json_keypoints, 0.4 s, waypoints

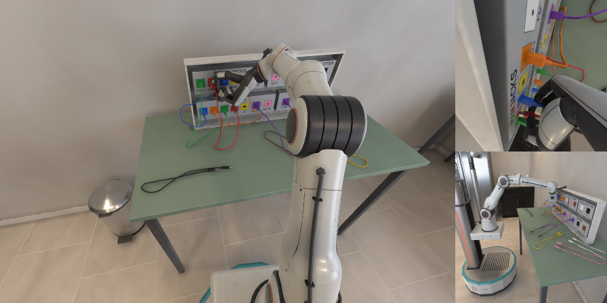R 770 143 233, 31 95 2, 5 0 -100, 0, tips 22 52 155, 27 79 158, 9 64 88, -15 62 79, -32 60 72. Base. Camera 23 148 583, 71 -7 -70, -10 -100 0
{"arm": {"points": [733.0, 29.1, 230.7, 769.2, 143.4, 242.7, 770.1, 143.4, 222.8], "thumb": [22.0, 51.5, 154.6], "index": [27.4, 78.9, 158.2], "middle": [9.4, 64.3, 88.4], "ring": [-14.8, 61.7, 78.8], "little": [-31.8, 59.8, 71.5]}, "base": [0.0, 0.0, 0.000]}

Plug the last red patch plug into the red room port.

{"arm": {"points": [733.0, 29.1, 230.6, 769.1, 143.3, 242.6, 770.1, 143.4, 222.7], "thumb": [26.5, 69.8, 146.1], "index": [29.7, 61.2, 147.2], "middle": [8.9, 64.3, 88.4], "ring": [-14.6, 62.2, 78.0], "little": [-31.2, 60.2, 71.3]}, "base": [-0.1, -0.1, 0.000]}
